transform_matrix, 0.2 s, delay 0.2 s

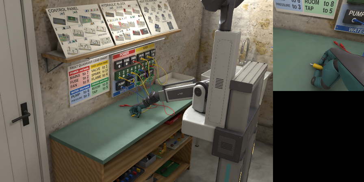R 633 -98 -3, 10 50 -86, 97 -23 -2, 7, tips 17 28 104, 18 64 104, 6 36 86, -8 32 78, -18 32 70. Base. Camera -442 1657 1027, 48 -80 -37, -85 -52 2
matrix: 0.211 0.973 0.097 0.633 0.837 -0.231 0.496 -0.098 0.505 -0.024 -0.863 -0.003; gripper: 0.007; thumb: 0.017 0.028 0.104; index: 0.018 0.064 0.104; middle: 0.006 0.036 0.086; ring: -0.008 0.032 0.078; little: -0.018 0.032 0.070
base: 0.000 0.000 0.000

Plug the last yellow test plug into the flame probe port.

matrix: 0.212 0.973 0.092 0.632 0.837 -0.229 0.497 -0.098 0.504 -0.028 -0.863 -0.010; gripper: 0.000; thumb: 0.017 0.033 0.104; index: 0.019 0.058 0.103; middle: 0.006 0.037 0.087; little: -0.018 0.033 0.070
